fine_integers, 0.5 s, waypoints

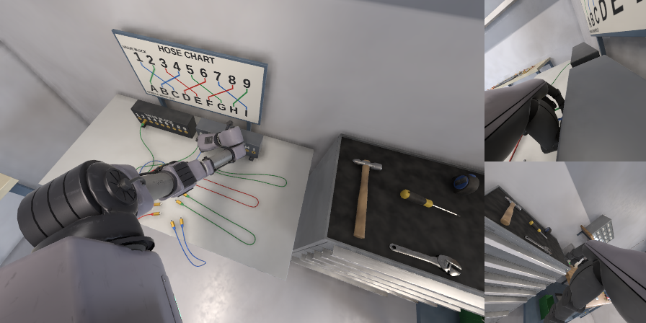R 404 -312 295, 48 -16 -86, 87 21 44, 96, tips 15 -12 123, 26 105 124, 5 106 125, -16 106 122, -40 102 103. L 283 621 42, -11 29 -95, 85 -47 -24, 0, tips 15 -36 108, 22 -55 110, 5 -46 62, -12 -43 56, -28 -40 51. Base. Head 62 62. Camera 190 56 895, 22 41 -88, 88 -47 0
40438,-31232,29482,17037,20167,2621,9600,1508,-1213,12304,2592,10549,12442,500,10640,12529,-1611,10630,12170,-3974,10212,10313,28289,62113,4207,-24606,-14095,-736,0,1466,-3602,10785,2159,-5522,10996,500,-4553,6214,-1176,-4273,5605,-2768,-3986,5092,0,0,0,10781,10833

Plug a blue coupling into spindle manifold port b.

40635,-31107,29467,17036,20158,2644,9600,1499,-1201,12307,2592,10539,12445,500,10631,12533,-1610,10615,12175,-3972,10200,10320,29832,62874,4607,-24553,-14193,-842,5,1966,-5502,9685,1959,-3528,9499,500,-4453,6314,-1177,-4270,5613,-2725,-3903,5153,16,-10,-2,10777,10833
